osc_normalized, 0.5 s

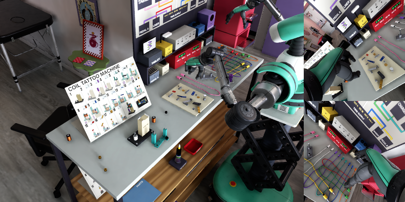R 469 -262 1198, 0 0 -100, 99 17 0, 96, tips 15 -12 123, 21 106 124, 4 106 125, -13 107 122, -28 104 102. L 408 294 1128, 7 -1 -100, -99 13 -7, 22, tips 15 -21 124, 15 -72 125, 7 -44 74, -10 -40 66, -21 -39 59. Base. Camera -204 1332 1950, 50 -58 -65, -76 -65 0

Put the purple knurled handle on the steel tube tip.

[0.000, 0.000, 0.000, 0.000, 0.000, 0.000, -1.00, 0.000, 0.000, 0.000, 0.000, 0.000, 0.000, 0.000, 0.000, 0.000, 0.000, 0.000, 0.000, 0.000, 0.000, 0.000, -0.107, -0.707, -0.011, 0.010, 0.014, -0.072, 0.56, 0.000, 0.000, 0.000, 0.000, 0.000, 0.000, 0.000, 0.000, 0.000, 0.000, 0.000, 0.000, 0.000, 0.000, 0.000, 0.000, 0.000, 0.000]
